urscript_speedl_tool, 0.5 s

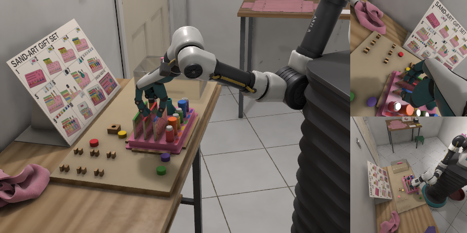R -88 562 1056, 0 100 0, -92 0 39, 22, tips 15 28 124, 23 65 125, 6 65 125, -10 40 66, -22 39 60. Base. Camera 1541, -2 48 88, 100 5 0

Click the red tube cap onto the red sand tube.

speedl(in_tool([-0.001, -0.001, -0.001, 0.00, 0.00, 0.00]), a=5)
rq_move(196)
set_thumb([0.000, 0.000, 0.000])
set_index([0.000, 0.000, 0.000])
set_middle([0.000, 0.000, 0.000])
set_ring([0.000, 0.000, 0.000])
set_little([0.000, 0.000, 0.000])
set_base([0.051, 0.054, -0.085])
